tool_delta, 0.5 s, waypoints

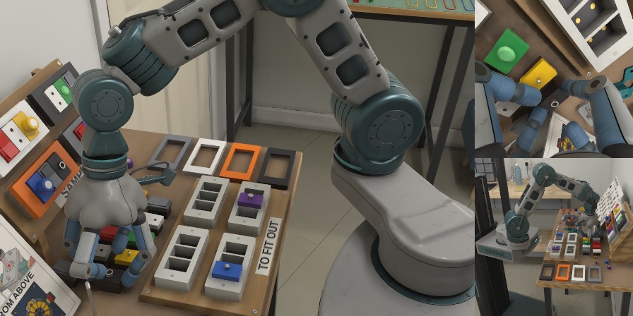R -187 570 509, -5 97 -25, -19 -26 -95, 48, tips 0 -33 129, 28 0 159, 0 34 127, -28 0 159. Base. Camera 1453, 0 58 81, 100 0 0

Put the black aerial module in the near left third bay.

R512508469500500500499t500500500i494500498m500499500r506500498 B500500500
